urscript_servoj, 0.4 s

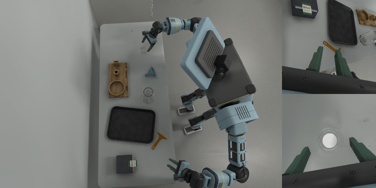R joints -11 55 39 109 -109 67 -17, 374 -561 62, 46 10 -88, 21 -98 0, 92. L joints 32 61 15 109 -82 79 -10, 478 396 227, 44 -60 -67, -52 -78 35, 28. Torso joints 407. Base. Camera 649 393 1562, -8 -34 -94, -97 25 -1
servoj([-0.1950, 0.9534, 0.6741, 1.9110, -1.9015, 1.1773, -0.2999]) # right
rq_move(42) # right
servoj([0.5533, 1.0718, 0.2572, 1.9096, -1.4398, 1.3763, -0.1681]) # left
rq_move(189) # left
set_torso([0.407])
set_base([0.000, 0.000, 0.0000])

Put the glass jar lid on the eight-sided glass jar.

servoj([-0.1123, 0.9722, 0.5119, 1.8341, -1.9451, 1.0841, -0.2954]) # right
servoj([0.5519, 1.0717, 0.2588, 1.9099, -1.4394, 1.3765, -0.1684]) # left
set_base([0.000, 0.000, -0.0001])
